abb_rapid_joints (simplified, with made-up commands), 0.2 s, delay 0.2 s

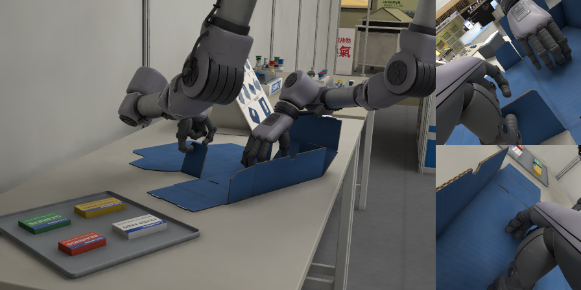R joints 0 -7 76 -150 84 75, 337 -15 836, 0 1 -100, -18 98 1, 82, tips 13 -4 124, 25 94 125, 5 93 124, -15 94 122, -38 92 108. L joints 6 12 69 -115 73 85, 432 142 881, 6 -22 -97, -24 94 -23, 15, tips 15 -25 108, 23 -66 109, 5 -43 75, -11 -40 66, -27 -38 59. Torso joints 616. Base. Camera -809 824 1242, 83 -50 -24, -51 -86 3
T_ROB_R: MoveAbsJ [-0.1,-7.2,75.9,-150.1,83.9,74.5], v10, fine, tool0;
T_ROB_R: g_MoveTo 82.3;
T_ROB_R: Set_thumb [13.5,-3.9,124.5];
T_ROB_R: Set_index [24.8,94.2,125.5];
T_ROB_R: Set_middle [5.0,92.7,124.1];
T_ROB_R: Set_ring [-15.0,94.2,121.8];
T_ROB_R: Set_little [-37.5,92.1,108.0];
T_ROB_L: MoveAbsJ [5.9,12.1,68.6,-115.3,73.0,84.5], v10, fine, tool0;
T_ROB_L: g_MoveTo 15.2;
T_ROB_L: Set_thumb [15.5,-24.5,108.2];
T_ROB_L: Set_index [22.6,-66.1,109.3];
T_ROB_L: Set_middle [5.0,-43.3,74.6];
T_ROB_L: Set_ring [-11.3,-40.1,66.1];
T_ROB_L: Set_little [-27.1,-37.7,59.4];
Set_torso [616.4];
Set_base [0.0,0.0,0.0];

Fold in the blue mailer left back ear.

T_ROB_R: MoveAbsJ [-0.2,-6.8,73.3,-150.2,81.4,73.6], v60, fine, tool0;
T_ROB_R: g_MoveTo 67.5;
T_ROB_R: Set_thumb [15.5,15.1,126.3];
T_ROB_R: Set_index [23.8,84.2,126.5];
T_ROB_R: Set_middle [5.0,89.4,125.2];
T_ROB_R: Set_ring [-15.3,94.1,121.8];
T_ROB_R: Set_little [-38.0,93.4,107.0];
T_ROB_L: MoveAbsJ [6.8,14.0,68.6,-118.9,74.7,85.5], v80, fine, tool0;
T_ROB_L: g_MoveTo 7.3;
T_ROB_L: Set_thumb [15.5,-28.3,108.2];
T_ROB_L: Set_index [22.3,-57.6,109.3];
T_ROB_L: Set_middle [5.0,-43.4,74.6];
T_ROB_L: Set_ring [-11.3,-40.1,66.2];
T_ROB_L: Set_little [-27.1,-37.7,59.5];
Set_torso [615.0];
Set_base [-0.1,0.1,0.0];
